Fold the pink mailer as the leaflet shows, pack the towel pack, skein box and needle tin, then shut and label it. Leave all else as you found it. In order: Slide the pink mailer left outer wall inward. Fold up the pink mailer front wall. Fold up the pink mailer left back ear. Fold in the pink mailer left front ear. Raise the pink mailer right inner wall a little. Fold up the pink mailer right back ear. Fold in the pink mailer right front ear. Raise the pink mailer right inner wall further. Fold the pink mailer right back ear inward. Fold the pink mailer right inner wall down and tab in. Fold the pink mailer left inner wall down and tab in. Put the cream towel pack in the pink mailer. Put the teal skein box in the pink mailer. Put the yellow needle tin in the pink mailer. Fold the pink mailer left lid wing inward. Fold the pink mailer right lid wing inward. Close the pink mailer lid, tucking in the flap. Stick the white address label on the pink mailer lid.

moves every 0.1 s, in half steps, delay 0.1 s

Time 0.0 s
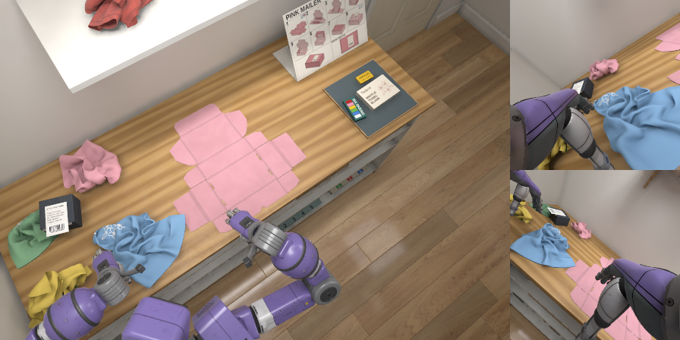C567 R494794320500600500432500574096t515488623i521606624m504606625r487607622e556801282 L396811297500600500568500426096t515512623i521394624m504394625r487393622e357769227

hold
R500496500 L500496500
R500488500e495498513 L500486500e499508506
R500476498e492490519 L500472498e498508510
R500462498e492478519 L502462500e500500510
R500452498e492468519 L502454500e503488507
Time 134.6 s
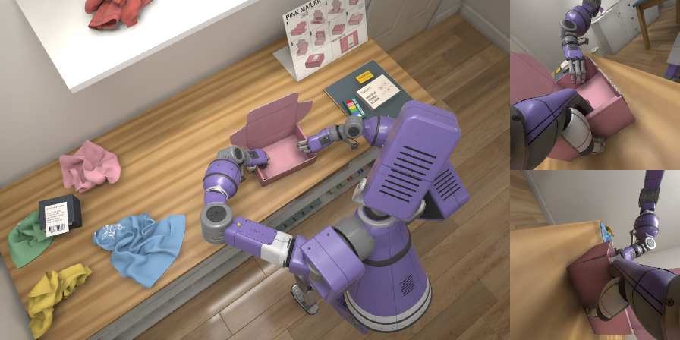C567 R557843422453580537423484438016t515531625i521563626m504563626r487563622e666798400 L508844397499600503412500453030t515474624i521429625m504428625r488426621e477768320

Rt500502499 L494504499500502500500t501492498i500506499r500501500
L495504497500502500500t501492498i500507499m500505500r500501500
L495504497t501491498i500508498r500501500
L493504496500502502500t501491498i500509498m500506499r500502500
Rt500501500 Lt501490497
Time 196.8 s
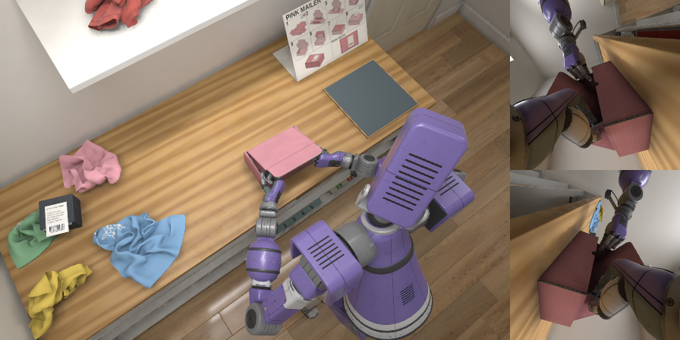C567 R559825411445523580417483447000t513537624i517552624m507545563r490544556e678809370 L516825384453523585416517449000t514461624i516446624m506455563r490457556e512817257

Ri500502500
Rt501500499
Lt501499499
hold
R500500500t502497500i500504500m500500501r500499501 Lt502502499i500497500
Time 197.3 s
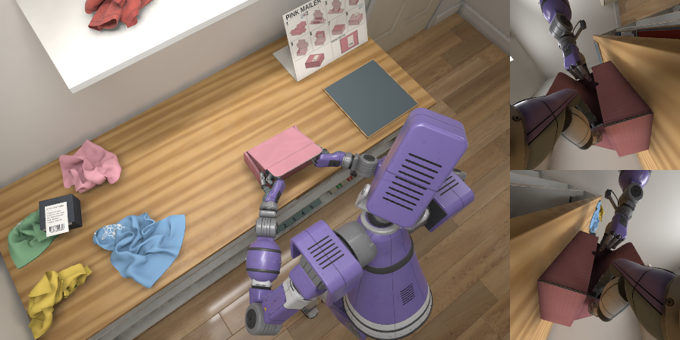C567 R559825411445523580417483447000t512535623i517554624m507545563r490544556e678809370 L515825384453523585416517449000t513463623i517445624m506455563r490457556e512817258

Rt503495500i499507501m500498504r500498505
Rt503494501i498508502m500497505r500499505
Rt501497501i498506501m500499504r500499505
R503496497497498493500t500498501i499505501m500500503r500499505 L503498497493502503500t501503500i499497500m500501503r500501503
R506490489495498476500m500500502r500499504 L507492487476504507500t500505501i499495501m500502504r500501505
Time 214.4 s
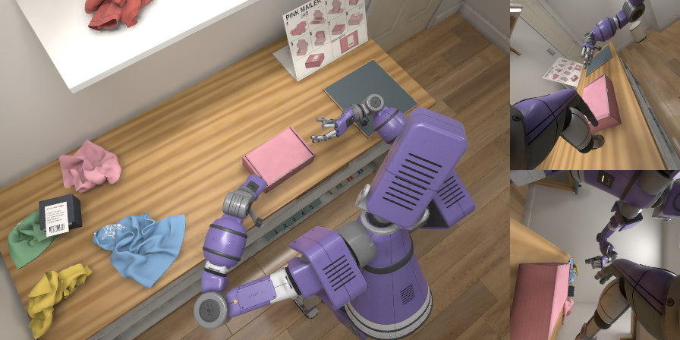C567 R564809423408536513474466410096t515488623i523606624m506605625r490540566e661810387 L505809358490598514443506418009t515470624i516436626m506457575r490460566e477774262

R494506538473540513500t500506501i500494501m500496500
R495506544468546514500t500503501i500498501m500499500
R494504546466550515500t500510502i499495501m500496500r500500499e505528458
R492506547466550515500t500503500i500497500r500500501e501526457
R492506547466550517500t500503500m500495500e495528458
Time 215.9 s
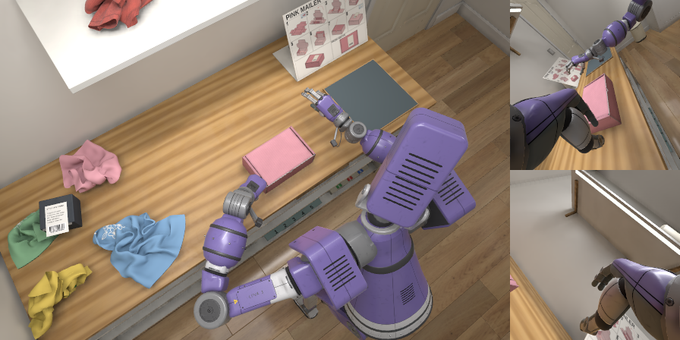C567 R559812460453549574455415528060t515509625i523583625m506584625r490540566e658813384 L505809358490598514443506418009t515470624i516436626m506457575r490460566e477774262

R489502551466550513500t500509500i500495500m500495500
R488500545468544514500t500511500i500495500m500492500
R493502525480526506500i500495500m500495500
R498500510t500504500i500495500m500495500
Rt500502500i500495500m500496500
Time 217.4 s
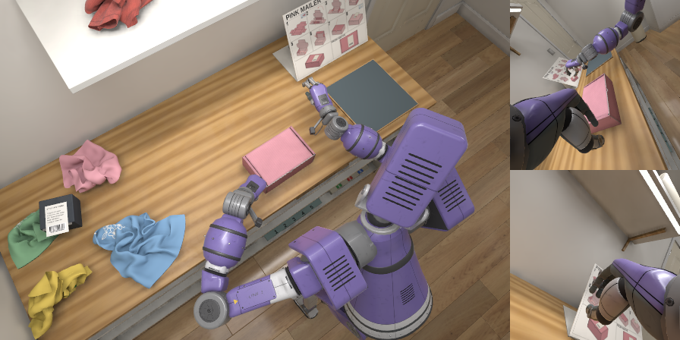C567 R558813470473563573477422559022t515530623i523567625m506566625r490540565e644815388 L505809358490598514443506418009t515470624i516436626m506457575r490460566e477774262

Rt500501500i500499500m500499500
Rt500497500i500500501m500501500
Rt500498500
hold
hold
Ri500500499
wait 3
B499501501
B495505506
B489513514
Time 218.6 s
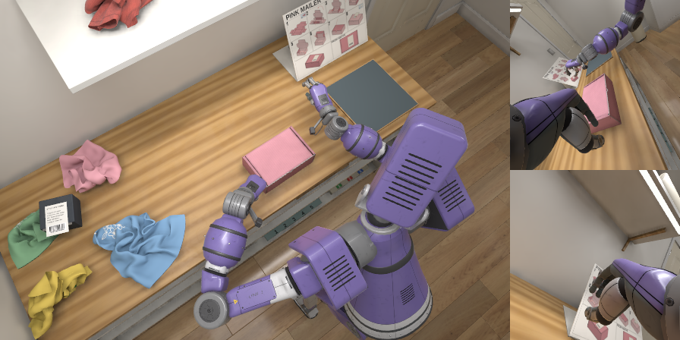C567 R558814470473563573477422559026t515526624i523567625m506567625r490540566e644815387 L505809358490598514443506418009t515470624i516436626m506457575r490460566e477774261

B481521524
B475528531
B472531534
B470532535
B472530534
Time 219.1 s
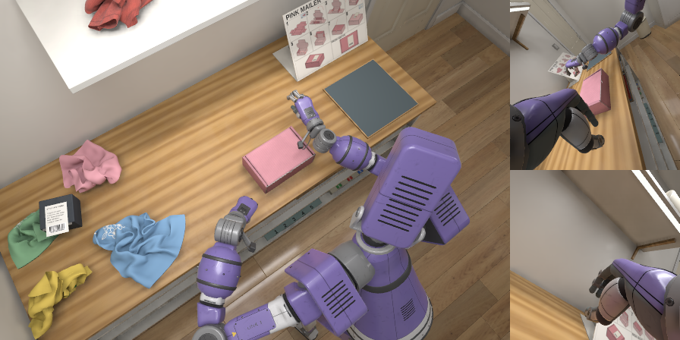C567 R537813449466563570472422556026t515526624i523567625m506567625r490540566e630815374 L495809333488598513451506413009t515470624i516436626m506457575r490460566e477774231

B475527531
B481521524
B488513514
B496505506
B501503505
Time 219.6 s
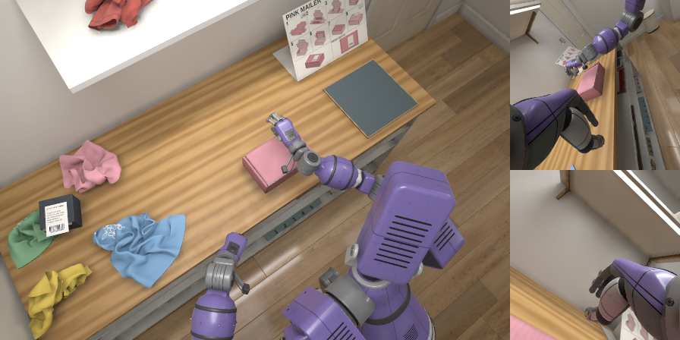C567 R521813428460563567467422553026t515526624i523567625m506567625r490540566e621815363 L489809309487598512459506409009t515470624i516436626m506457575r490460566e480774210

B504507509
B506513516
B507519523
B508525530
B510529534
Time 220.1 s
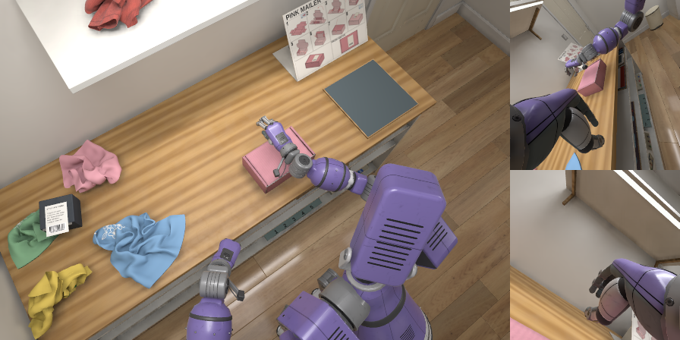C567 R508813423457563565464422552026t515526624i523567625m506567625r490540566e608815363 L482809302487598511463506407009t515470624i516436626m506457575r490460566e476774200

B511533539
B512536542
B512538545
B513539546
B513540548
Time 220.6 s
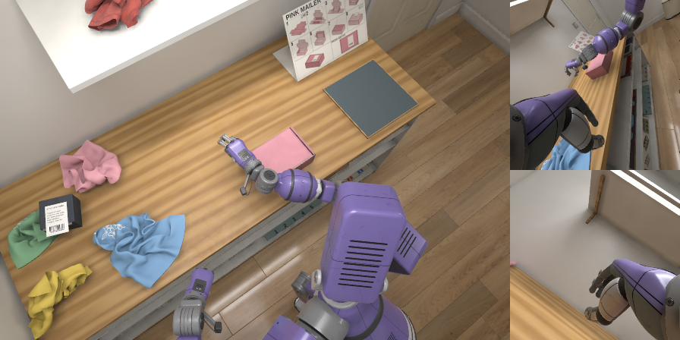C567 R469814401448563558457422546026t515526624i523567625m506567625r490540566e576815355 L461809278485598509477506403009t515470624i516436626m506457575r490460566e471774175

B514540548
B513539547
B512536544
B511534542
R502500500 B511531538
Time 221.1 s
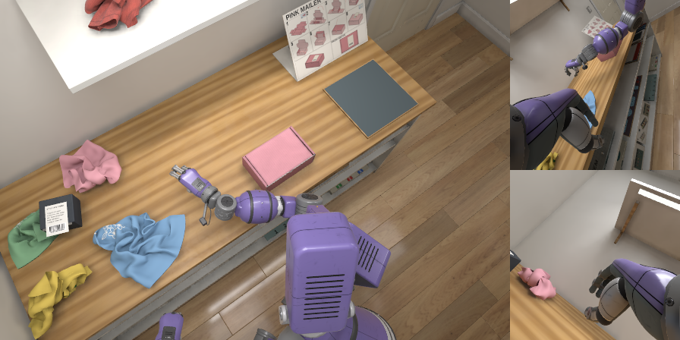C567 R430814370439563548450422538026t515526624i523567625m506567625r490540566e544815343 L443809247484598507494506400009t515470624i516436626m506457575r490460566e469774148

B510528533
B509524528
B507519522
B505514517
B503508510
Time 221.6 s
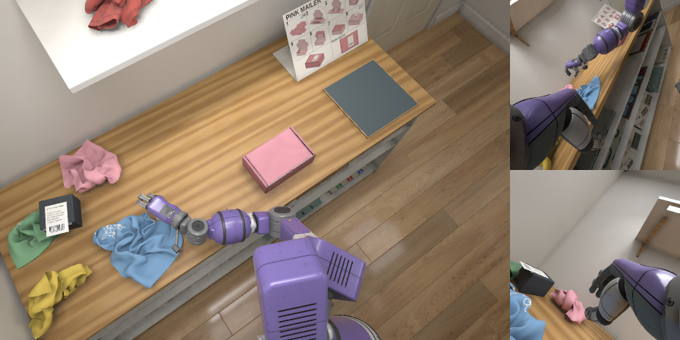C567 R409814347434563542447422533026t515526624i523567625m506567625r490540566e526815333 L434809226483598505504506400009t515470624i516436626m506457575r490460566e470774132

B503504506
B512504512
B526508526
B541514540
B548518547
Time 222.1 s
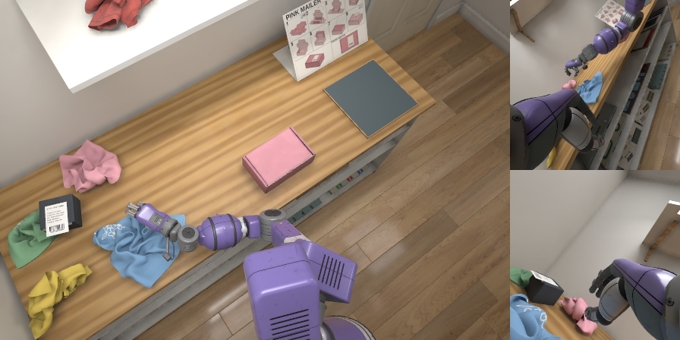C567 R396813338432562538445422530026t515526624i523567625m506567625r490540566e509815331 L428808219482598504510506401009t515470624i516436626m506457575r490460566e467774127

B548518547
B539514539
B524508524
hold
hold
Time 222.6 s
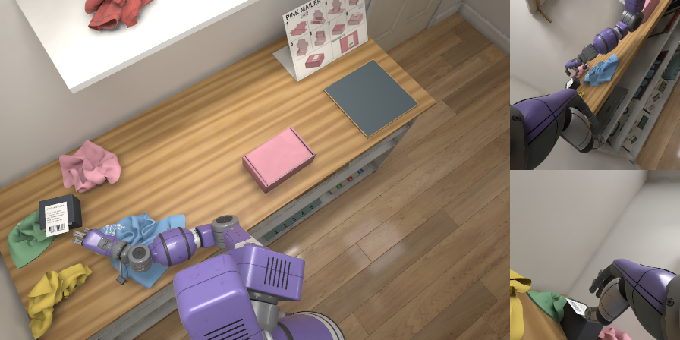C567 R361814317428563529441422522026t515526624i523567625m506567625r490540566e481815326 L408809203483599502523506403009t515470624i516436626m506457575r490460566e462774119

hold
hold
hold
hold
hold
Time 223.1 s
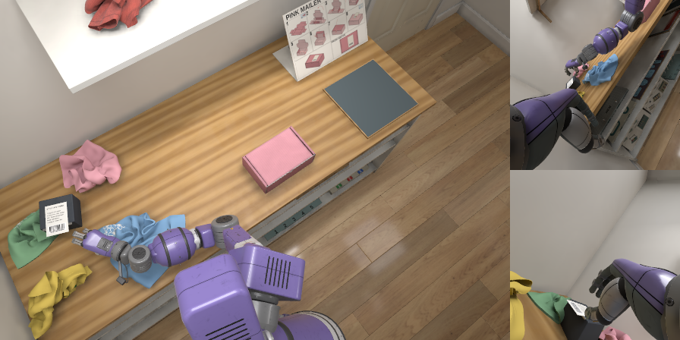C567 R363814318428563529441422522026t515526624i523567625m506567625r490540566e482815327 L410809204483598502522506403009t515470624i516436626m506457575r490460566e463774119

R481518512
R460538526
R448550534498502500500
R448548532
R451540526
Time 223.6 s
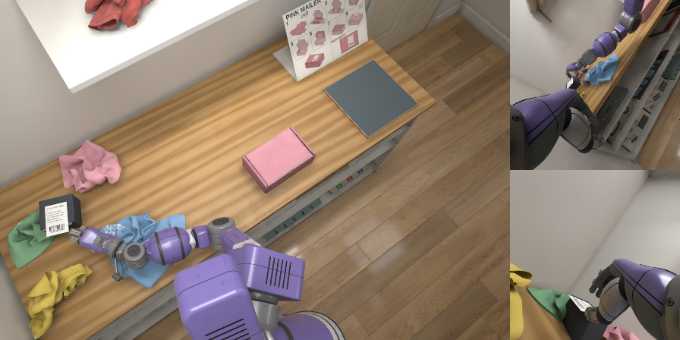C567 R355821323428563529441422523026t515526624i523567625m506567625r490540566e476815323 L410809204483598502522506403009t515470624i516436626m506457575r490460566e463774119

R454530523
R455526519
R457524517
R462518514
R465510513
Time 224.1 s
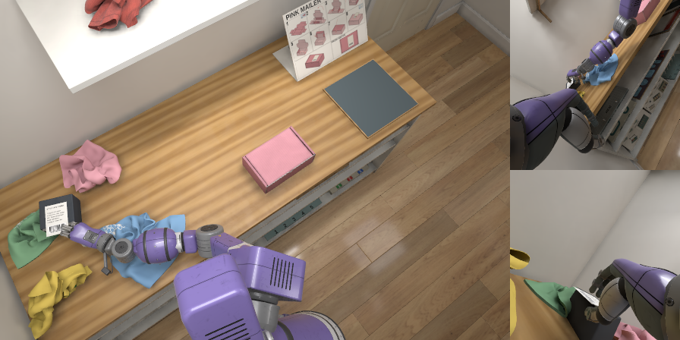C567 R343829328428563529441422524026t515526624i523567625m506567625r490540566e466813317 L410809204483598502522506403009t515470624i516436626m506457575r490460566e463774119

R466506513
R468504514
R480502508
hold
hold
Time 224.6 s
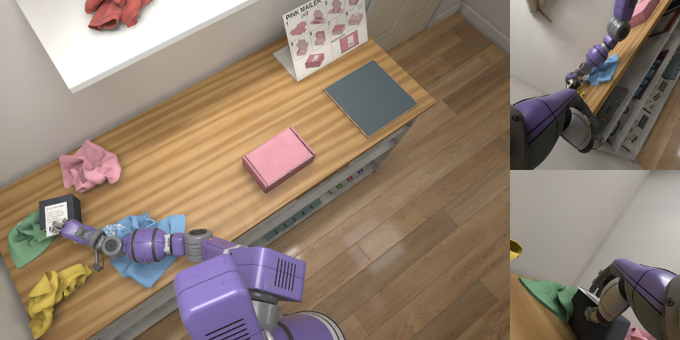C567 R336830331428563529441422524026t515526624i523567625m506567625r490540566e460809313 L410809204483598502522506403009t515470624i516436626m506457575r490460566e463774119

Rt500502500i500498500m500498500
Rt500504500i500496500m500496500
hold
Rt500504500i500496500m500496500
Rt500503500i500496500m500496500
Rt500503500i500496500m500496500
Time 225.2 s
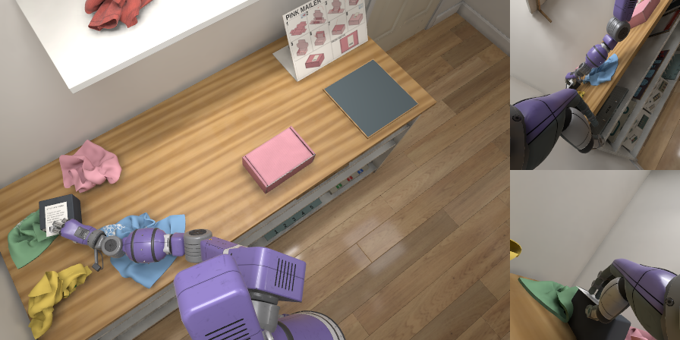C567 R336830331428563529442422524017t515531624i524563625m506562625r490540566e460809313 L410809204483598502522506403009t515470624i516436626m506457575r490460566e463774119

Rt500503500i500496500m500496500
Rt500503500i500496500m500496500
Rt500504500i500496500m500496500
Ri500496500m500501500
Rt500504500i500495500
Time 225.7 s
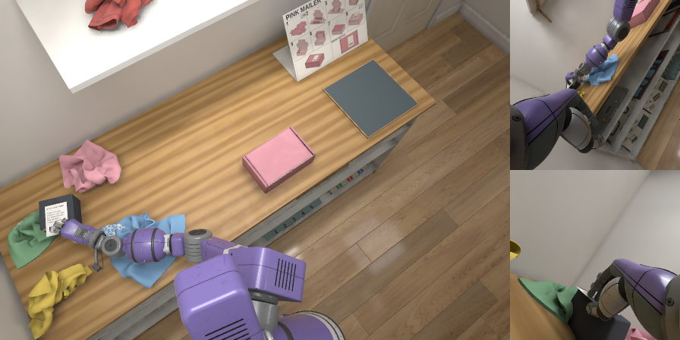C567 R336830331428563529442422524007t515535624i524557625m506558626r490540566e460809313 L410809204483598502522506403009t515470624i516436626m506457575r490460566e463774119

Rt500504500i500500499
Ri500500499
Rt499504500
Rt499504500
Rt500501500m500499500
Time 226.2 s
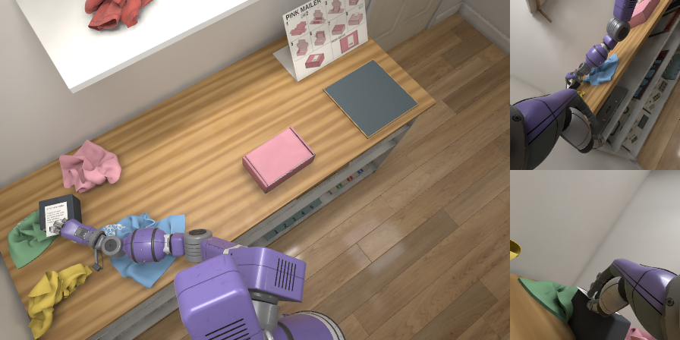C567 R336830331428563529442422524003t515540624i524557625m506560625r490540566e460809313 L410809204483598502522506403009t515470624i516436626m506457575r490460566e463774119

Rt501504498i499497499m500497499r500500499
Rt501505498r500500497
Rt501506498i499496499m500496499
Rr500500497
Rr500501498
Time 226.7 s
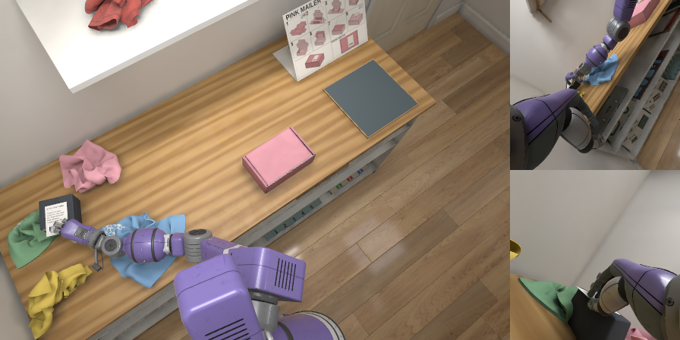C567 R336830331428563529442422524001t515541624i524557625m506559625r490540563e460809313 L410809204483598502522506403009t515470624i516436626m506457575r490460566e463774119

Rm500496498r500501498
Rt501507498i499496499r500501498
R500500498t501508497i499495499m500495498r500501498
R504492493t501509497r500501497
R507482485500500502500t501510496i499494498m499494498
R515468479494502507500t502511496i499493497r500501497
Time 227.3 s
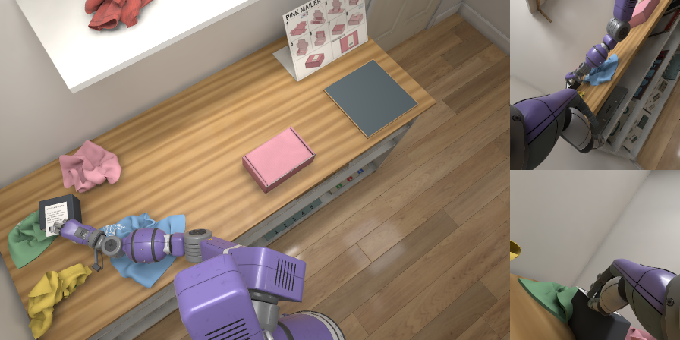C567 R337829330428563529442422524000t515543624i523556626m507557625r490542559e461810314 L410809204483598502522506403009t515470624i516436626m506457575r490460566e463774119

R520462482489504512500
R521462490484506517500i499495498m500495498
R519464496481506521500
R517464498481506522500t501508497r500500499
R519464498481508522500
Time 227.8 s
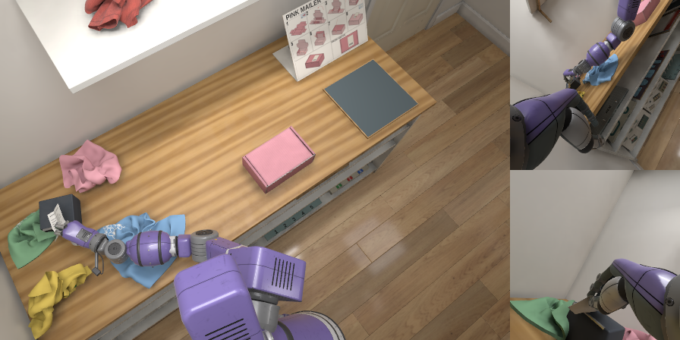C567 R341819327421556525453419535000t515544623i523554625m506556625r490543556e466814313 L410809204483598502522506403009t515470624i516436626m506457575r490460566e463774119

R525460497481508522500
R533454497481508522500
R539452500481508522500
R543450499481506522500
R560452486486504515500
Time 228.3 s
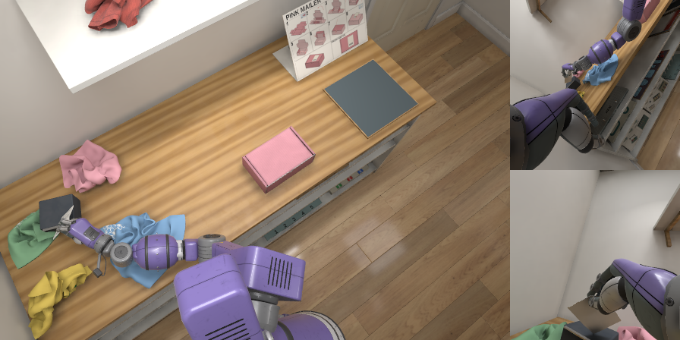C567 R349808326413544522473419552000t515544623i523554625m506556625r490543556e472819311 L410809204483598502522506403009t515470624i516436626m506457575r490460566e463774119

R579454476492502509500
R593454469497502503500
R588458470499502504500
R555474481
R522490492
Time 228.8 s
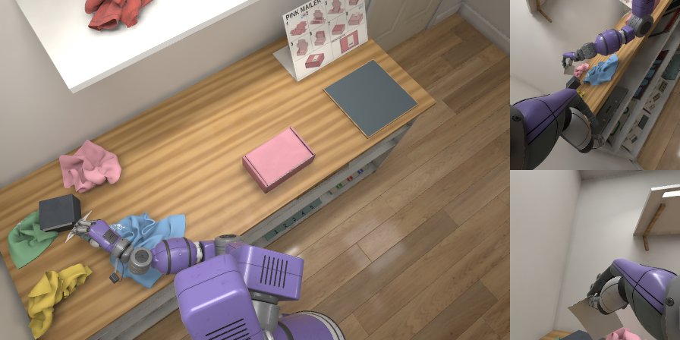C567 R369796320410539521479421557000t515544623i523554625m506556625r490543556e486824313 L410809204483598502522506403009t515470624i516436626m506457575r490460566e463774119

hold
hold
B499500499
B490497493
B476493482
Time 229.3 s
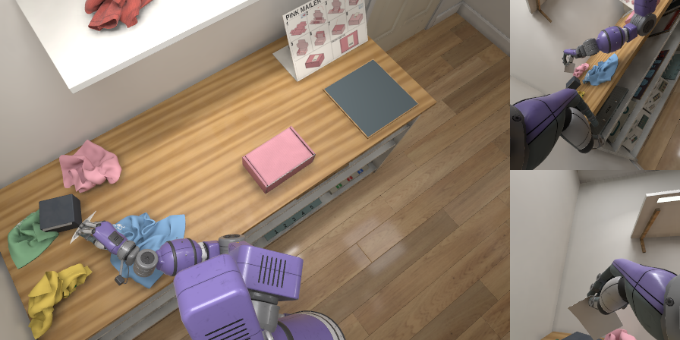C567 R370795320410539521479421557000t515544623i523554625m506556625r490543556e488824314 L410809204483598502522506403009t515470624i516436626m506457575r490460566e463774119

B461489470
B452487463
B450486463
B457488468
B472492479
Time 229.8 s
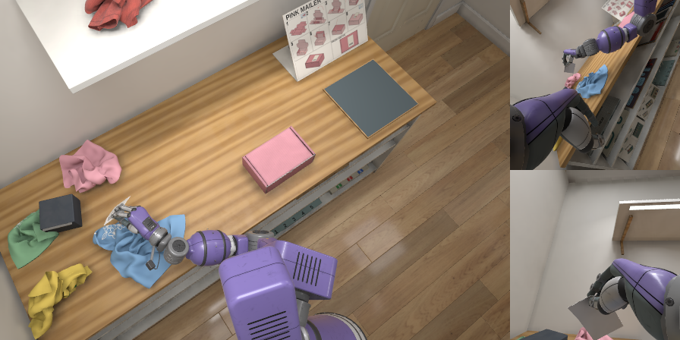C567 R403795337413539531486421559000t515544623i523554625m506556625r490543556e521825318 L430809217483598504511506401009t515470624i516436626m506457575r490460566e473774128

B489497491
B498497496
B499493493
B495487487
R507498504498500500500 B491482483
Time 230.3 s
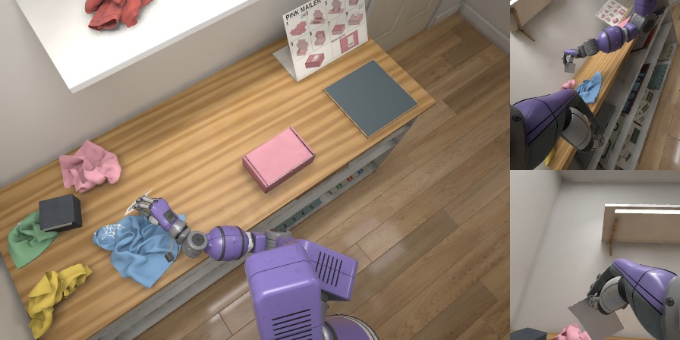C567 R412796343415539534488421559000t515544623i523554625m506556625r490543556e528825321 L434809223483598505507506400009t515470624i516436626m506457575r490460566e474774132

B488477478
B486473474
R500500502 B484469470
B482467468
B481465466
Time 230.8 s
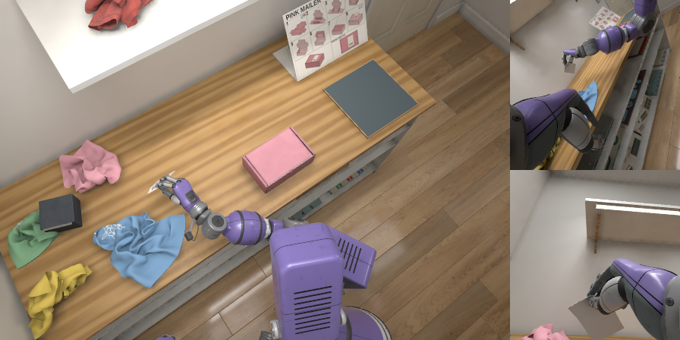C567 R431795362418539540492421561000t515544623i523554625m506556625r490543556e543824330 L443809240484598506500506400009t515470624i516436626m506457575r490460566e476774146

B480463463
B479461462
B480461462
B480462463
B481464464
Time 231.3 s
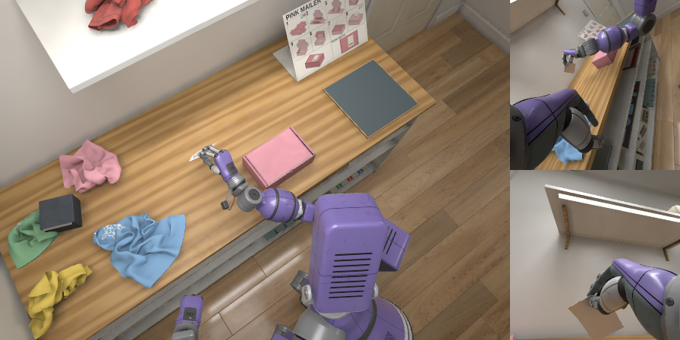C567 R468795393424539552501421561000t515544623i523554625m506556625r490543556e577824346 L463809270484598508485506401009t515470624i516436626m506457575r490460566e482774175

B481465465
B483467467
Rt500507497 B484469470
B486473474
B488477478
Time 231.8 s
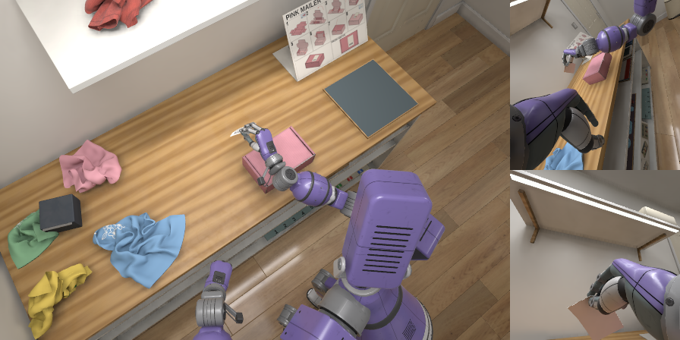C567 R502795414431539560508421561000t515544623i523554625m506556625r490543556e603824354 L482809293485598510474505404009t515470624i516436626m506457575r490460566e489774194

B491481481
B493486486
B496492492
B498496496
B501495495
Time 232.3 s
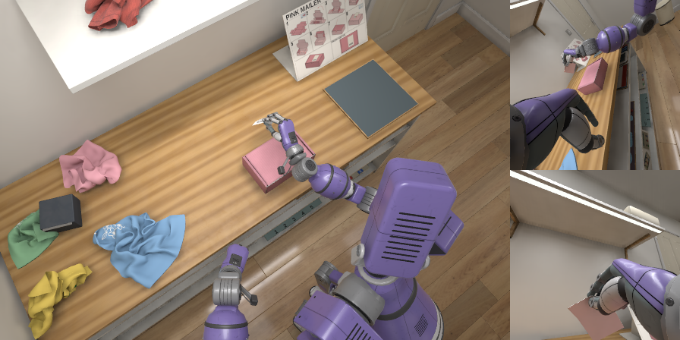C567 R517795422434539564511421560000t515544623i523554625m506555624r490543556e613824356 L491809302486598510469506405009t515470624i516436626m506457575r490460566e492774202

B503488490
B505480483
B507473477
B508468473
B508466472
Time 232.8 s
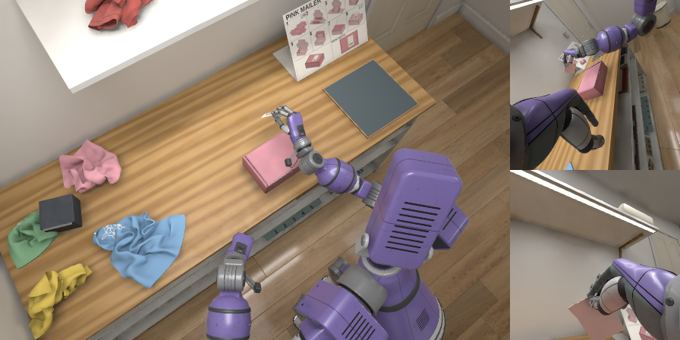C567 R529795433438539568515421560000t515544623i523554625m506555624r490543556e624824365 L497809315487598511464506407009t515470624i516436626m506457575r490460566e493774218

B508468474
B507472476
B505479481
B503487488
hold
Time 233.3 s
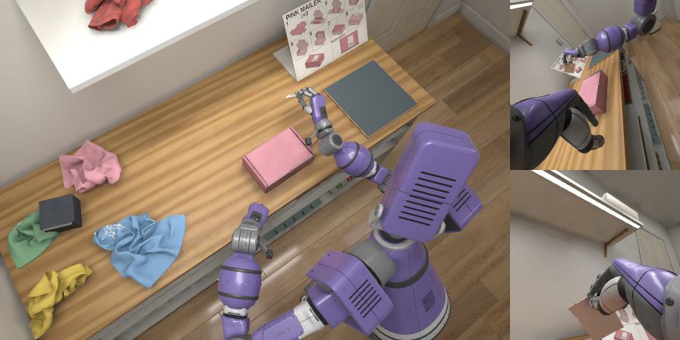C567 R550796452443539572519421558000t515544623i523554625m506555624r490543556e637824374 L508809337487598512456505410009t515470624i516436626m506457575r490460566e496774238

hold
hold
hold
hold
hold
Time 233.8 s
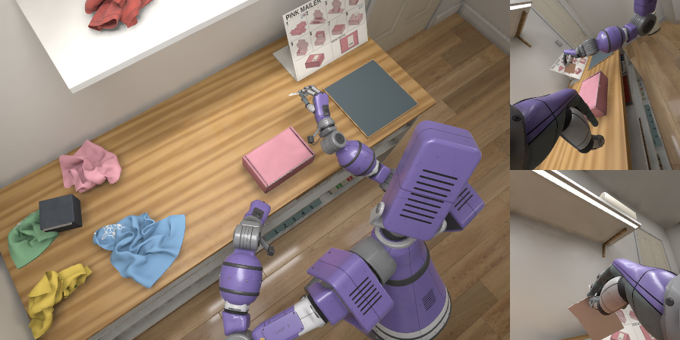C567 R550795452444539573520421558000t515544623i523554625m506555624r490543556e637824374 L508809337488598512456506410009t515470624i516436626m506457575r490460566e496774238

hold
R498502463496482511500 L488504545497508497500
R498504426491464523500 L479506590493518494500
R497506407490454527500 L477506618491524494500
R495504409490454528500 L477506618493524496500
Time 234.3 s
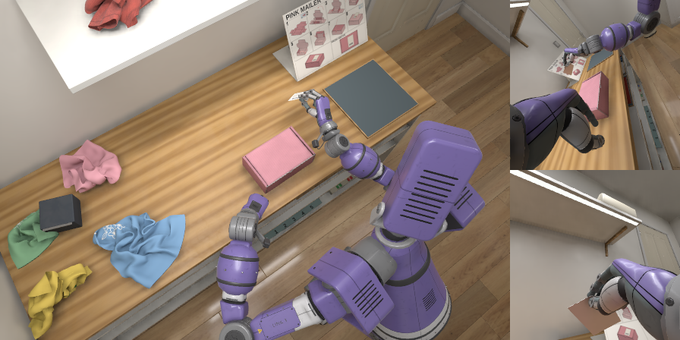C567 R549796442429536561518425564000t515544623i523554625m506555624r490543556e646826370 L505810348491599510449504414009t515470624i516436626m506457575r490460566e493787258

R494504407490454528500 L477506616493524496500
R491506408490454528500 L476506613493522496500
R480516420490456527500 L475506617491524496500
R471524434491460525500 L475508617493522496500
R465528445493464523500 L476506609493522496500
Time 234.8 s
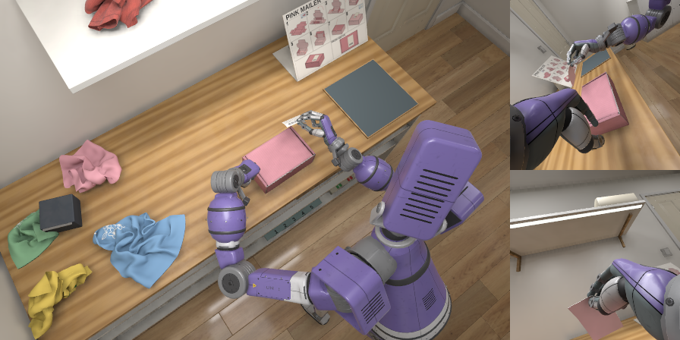C567 R545797419406520526507434575000t515544623i523554625m506555624r490543556e653829358 L499811377498600504432501427009t515470624i516436626m506457575r490460566e494787296

R467526452493468521500 L477506599495520497500
R472528461495476515500 L484504572497514497500
R480530477 L493502533
R488524489
R497512497
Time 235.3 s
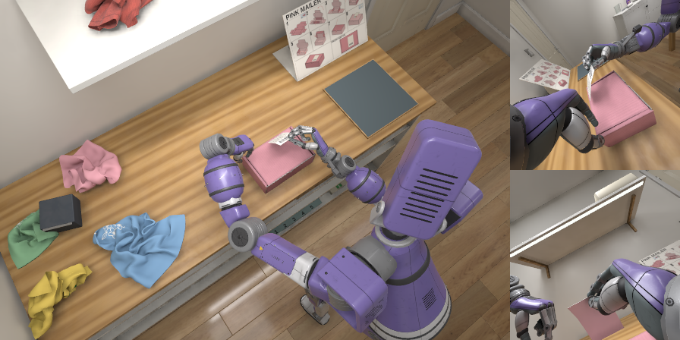C567 R538804409401508507500438579000t515544623i523554625m506555624r490543556e643833343 L496812395501600499424500435009t515470624i516436626m506457575r490460566e500778315

R500504500
L500502502
hold
hold
R500504500
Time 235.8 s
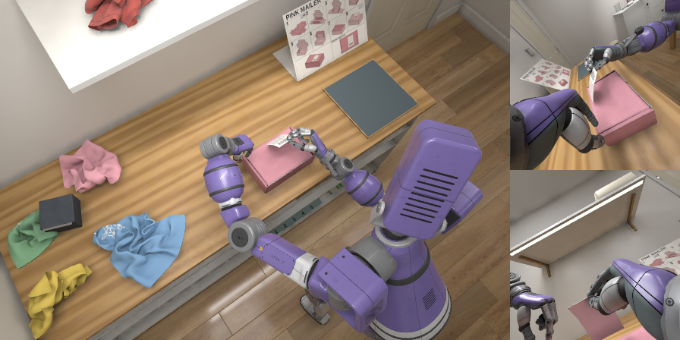C567 R538805408401508507500438578000t515544623i523554625m506555624r490543556e642833343 L496813395500600500424500435009t515470624i516436626m506457575r490460566e500779315

R500514500
R502522500498500502500
R502524500498502502500e483502474
R506524493496502499500
R512528480493502494500
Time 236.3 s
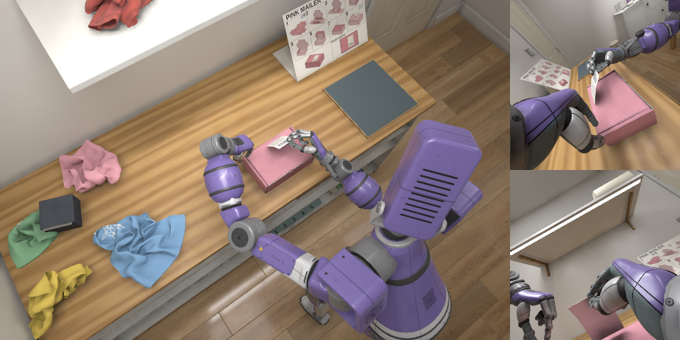C567 R538809408401507507501439579000t515544623i523554625m506555624r490543556e640834337 L496813395500600500424500435009t515470624i516436626m506457575r490460566e500779315

R518530475490500492500 L520506512
R517534477488500491500 L549516531502496500500
R514534485488500491500 L572524544504494501500
R509534488488500491500 L577524549506492499500
R506534493488500491500 L573524549506494499500
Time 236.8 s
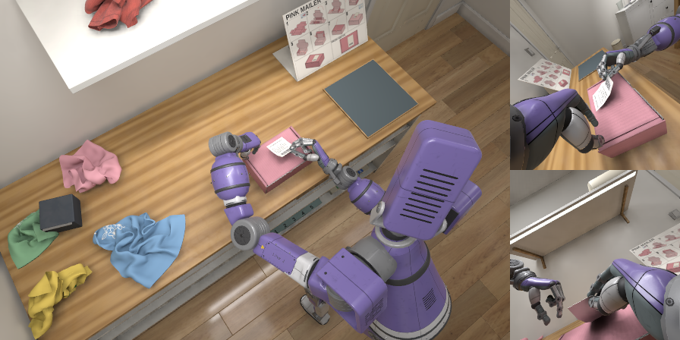C567 R542818403401515507498447585000t515544623i523554625m506555624r490543556e649833335 L506816401500600502426501433009t515470624i516436626m506457575r490460566e503783318

R501534496488500491500 L572522546504494499500
R500526500491500494500 L566520543504496499500
R500514500495500497500 L566522543504496499500
L550524533504496501500
Rt499506498 L532530521
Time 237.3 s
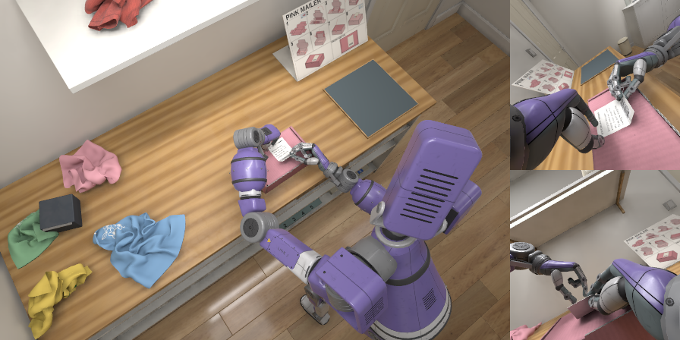C567 R542823402402520505495454589000t516544623i523554625m506556625r490543556e652832338 L524822413501600505429504430009t515470624i516436626m506457575r490460566e511787324

L512524511
hold
hold
hold
hold
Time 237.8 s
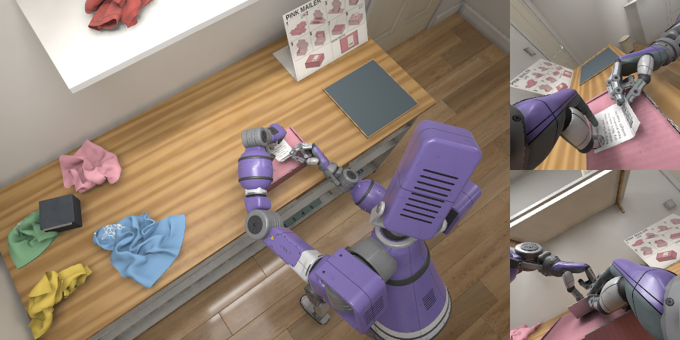C567 R542823402402520505495454589000t516544623i524554625m506556625r490543556e652832338 L526825415500600506430504429009t515470624i516436626m506457575r490460566e512788325

hold
L498500500
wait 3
L500506502500500498500
L500516502
L502520502498500498500
